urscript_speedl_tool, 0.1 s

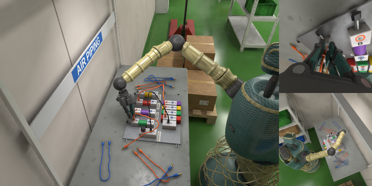R -94 1007 971, 28 88 -38, 80 -1 59, 13. Base. Camera 1078, -3 64 77, 100 4 0

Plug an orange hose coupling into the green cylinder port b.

speedl(in_tool([0.016, 0.008, 0.058, -0.03, 0.19, 0.01]), a=5)
rq_move(255)
set_base([0.000, 0.000, 0.00])
